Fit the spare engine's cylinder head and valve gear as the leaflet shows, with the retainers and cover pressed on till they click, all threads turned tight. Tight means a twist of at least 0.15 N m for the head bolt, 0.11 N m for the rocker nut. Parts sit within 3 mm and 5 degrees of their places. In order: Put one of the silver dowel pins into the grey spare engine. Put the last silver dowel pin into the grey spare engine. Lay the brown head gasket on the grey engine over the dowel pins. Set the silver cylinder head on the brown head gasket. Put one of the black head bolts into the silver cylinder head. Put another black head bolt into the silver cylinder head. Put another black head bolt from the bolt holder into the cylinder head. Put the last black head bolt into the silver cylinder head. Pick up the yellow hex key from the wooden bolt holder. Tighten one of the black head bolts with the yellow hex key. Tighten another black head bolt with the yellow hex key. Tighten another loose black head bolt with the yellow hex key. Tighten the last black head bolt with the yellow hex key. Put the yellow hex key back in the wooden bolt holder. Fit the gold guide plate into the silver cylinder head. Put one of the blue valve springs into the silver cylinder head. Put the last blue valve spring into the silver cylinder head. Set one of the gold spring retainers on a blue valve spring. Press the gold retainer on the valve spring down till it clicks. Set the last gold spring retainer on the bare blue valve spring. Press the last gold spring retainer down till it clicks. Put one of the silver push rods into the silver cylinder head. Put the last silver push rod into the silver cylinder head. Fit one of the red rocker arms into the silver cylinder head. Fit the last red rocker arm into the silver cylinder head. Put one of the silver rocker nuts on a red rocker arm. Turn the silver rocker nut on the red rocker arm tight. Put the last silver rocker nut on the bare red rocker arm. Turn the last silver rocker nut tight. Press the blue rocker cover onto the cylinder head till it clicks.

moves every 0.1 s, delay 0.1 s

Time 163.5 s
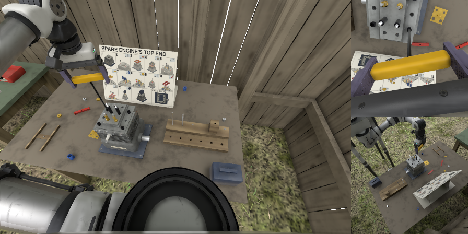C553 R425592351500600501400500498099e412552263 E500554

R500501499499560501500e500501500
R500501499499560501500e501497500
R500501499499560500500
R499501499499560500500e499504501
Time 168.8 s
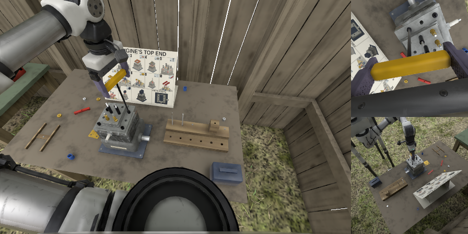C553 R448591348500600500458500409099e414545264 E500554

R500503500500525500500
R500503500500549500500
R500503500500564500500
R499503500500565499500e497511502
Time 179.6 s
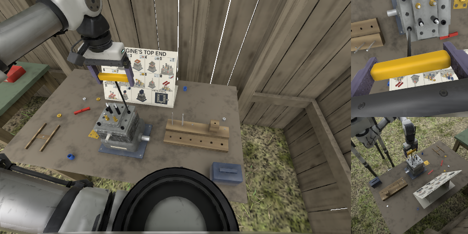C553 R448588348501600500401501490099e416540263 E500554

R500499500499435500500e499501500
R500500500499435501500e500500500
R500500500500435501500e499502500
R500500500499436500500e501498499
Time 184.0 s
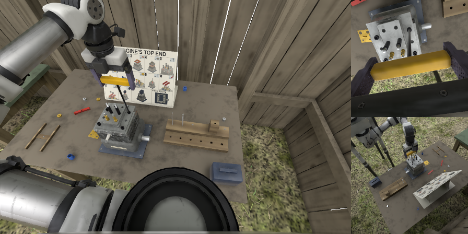C553 R448592348501600500598499483099e412552266 E500554

R499495499499500500500
R499488500499496500500
R500488499499475500500
R501494500499452501500
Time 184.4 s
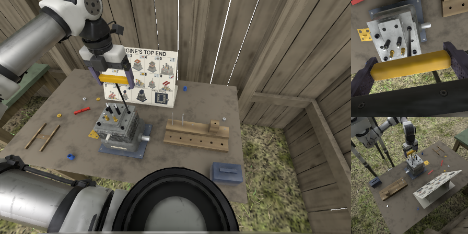C553 R448588347501600500600499494099e413550266 E500554

R501499500499439501500e507476492
R500500501500437500500
R500500500500436500500e506482493
R500500500500436500500e503491497
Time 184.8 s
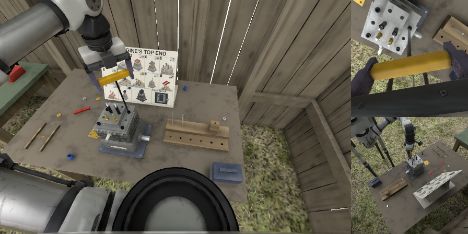C553 R448588347500600500570500572099e416541263 E500554

R500500500499436500500e499501500
R500500500499436500500e500499499
R500500500499435500500e499501500
R500500500500435500500e501498498
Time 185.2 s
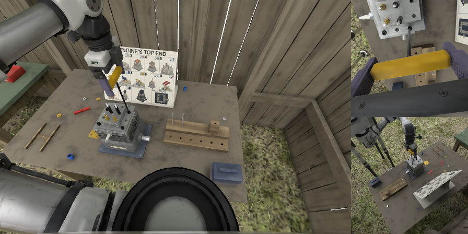C553 R448588347500600499489501599099e416540263 E500554

R500500500500436500500e498505500
R500500500499436500500
R500499500499436500500e500500500
R500499500499435500500e500500499
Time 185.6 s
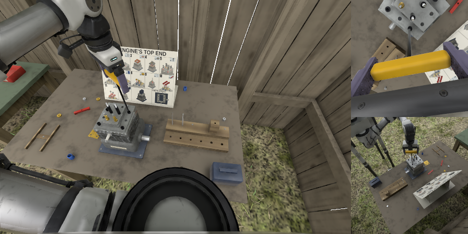C553 R448588347501600499416501554099e416539263 E500554

R500500500500435500500e498505500
R499500500499435500500e499502501
R500500500499436500500e500500500
R500500500499436500500e500500500
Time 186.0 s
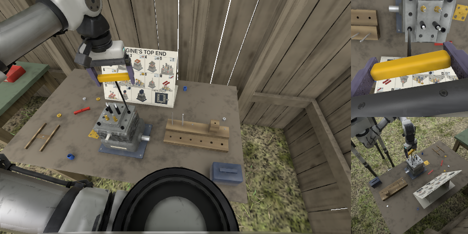C553 R448588347501600500405501469099e416541263 E500554

R500500500499436501500e501497499
R500500500499435501500e499502501
R500500500499435500500e501497499
R500500500500436500500e499502500
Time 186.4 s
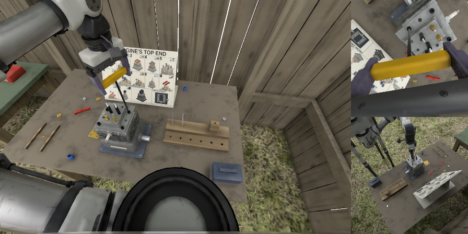C553 R448588347501600500464500407099e416540263 E500554

R500500500499436500500e500499499
R501500500499440500500e498505501
R500500500499460500500
R500500500500483500500
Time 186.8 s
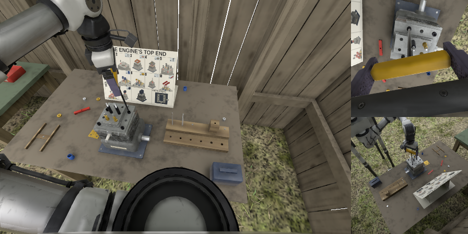C553 R448588347501600500539499408099e415541263 E500554

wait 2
R500500500500500500500
R500501500
R499503500
R499506500e498506501
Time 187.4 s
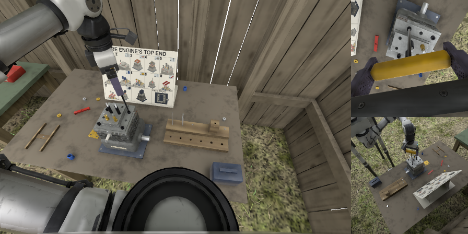C553 R448589347501600500542500409099e416541263 E500554

R499509500
R500508500500513500500
R500504500500536501500
R500502500501556501500
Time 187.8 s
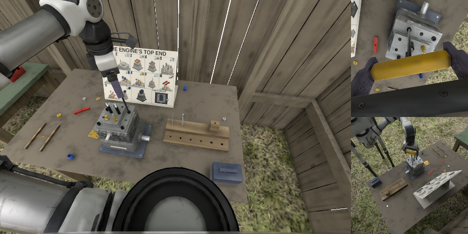C553 R448591348501600500532500405099e414545264 E500554

R499502499501564500500
R499502499500565500500e496515504
R499502500500565500500e498507502
R500502500500565500500e499504502
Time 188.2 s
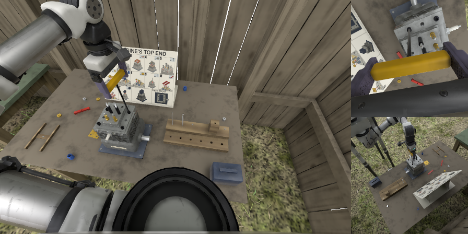C553 R448591348501600501449501414099e413550265 E500554

R499502500500565500500e500499500
R500502499500565500500e500500500
R500502499500565500500e501496499
R500502499500565501500
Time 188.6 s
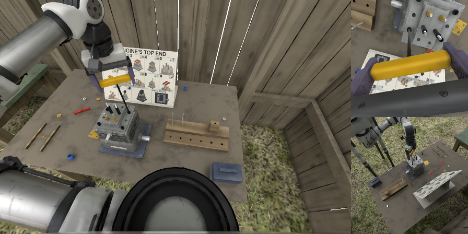C553 R448592348501600501401501485099e412550265 E500554

R499502500500565500500e501498501
R499502500499565500500
R499502499500565500500e501497500
R500502499500565501500e500499500
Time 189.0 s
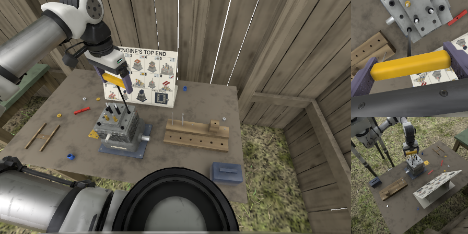C553 R448591348501600501426500567099e412551266 E500554

R499502499500565501500e500499499
R499502500500565501500e501499502
R499502500499565501500
R499502499500565501500e501497501
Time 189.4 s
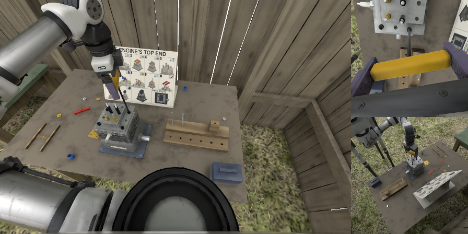C553 R448591348501600501506499600099e412551266 E500554

R499502499500565501500
R499502499500565501500e501495499
R499502500500565501500e501499502
R499502499500565501500
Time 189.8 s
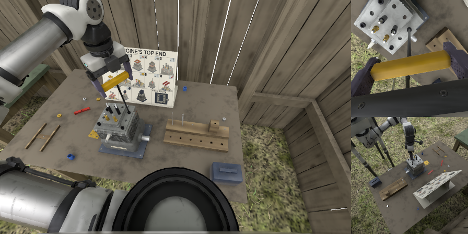C553 R448592348501600501581499559099e412551265 E500554

R499502499500565501500e499509505
R499502500500552501500e501497500
R499502500499528501500
hold
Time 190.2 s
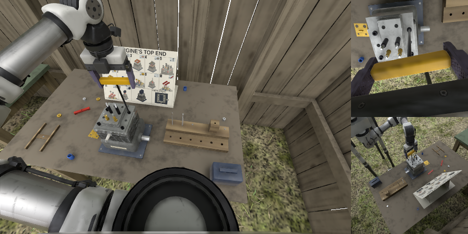C553 R448591348501600501599499485099e412552266 E500554

hold
hold
R499495499
R499488499500496501500
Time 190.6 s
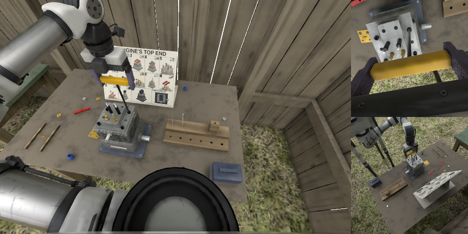C553 R448591348501600500598499483099e412552266 E500554

R499488499499476501500
R500494500499453500500
R500499500499439500500e507476493
R500500501500436500500
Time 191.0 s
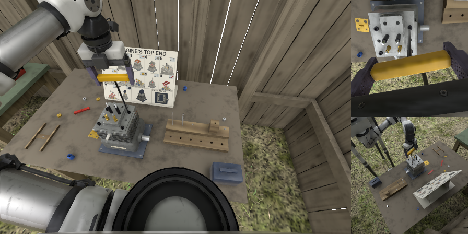C553 R448588347501600500597500524099e414545265 E500554

R500500500500436500500e504486495
R501500500500436500500e502493497
R500500500499436500500e500500500
R500500500499435500500e501497499
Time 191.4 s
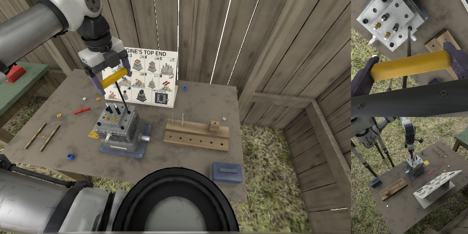C553 R448589347500600500543500590099e416540263 E500554

R500500500500435500500e499503500
R500500500500436500500e501497498
R500500500500436500500e499502500
R500499500499436500500e500499500
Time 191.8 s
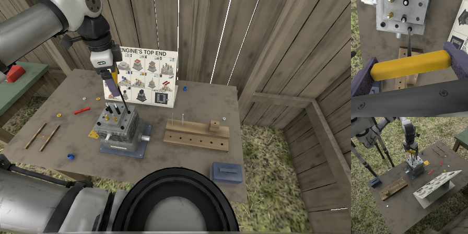C553 R448588347500600500457500590099e416540263 E500554

R500500500499435500500e499503501
R500500500499435500500e499503501
R500500500500436500500e500501500
R500500500500436500500e500500499
